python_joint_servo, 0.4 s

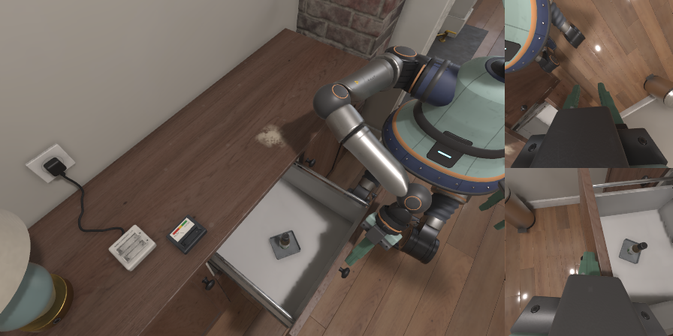R joints 101 15 -109 97 -118 78 -77, 535 -57 177, 56 -14 -81, -25 -97 -1, 0. L joints 115 37 -81 114 119 -103 -134, 330 125 347, 0 1 -100, 58 82 0, 35. Torso joints 145. Camera 842 -100 932, -41 -38 -83, -63 78 -4
right.servo_j([1.756, 0.265, -1.898, 1.698, -2.058, 1.359, -1.338])
right.gripper.move(0.000)
left.servo_j([2.006, 0.647, -1.416, 1.987, 2.068, -1.800, -2.330])
left.gripper.move(0.035)
torso.move(0.145)

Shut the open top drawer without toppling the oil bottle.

right.servo_j([1.776, 0.407, -1.944, 1.794, -2.099, 1.415, -1.253])
left.servo_j([2.007, 0.643, -1.416, 1.987, 2.069, -1.800, -2.326])
